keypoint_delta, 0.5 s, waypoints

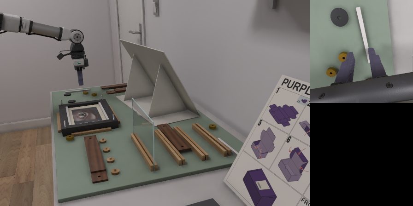R -381 392 1523, 0 100 0, -28 0 96, 28. Base. Camera 456, -1 32 95, 100 4 0

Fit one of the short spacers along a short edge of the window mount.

R494538511501500500502500500 B500500500
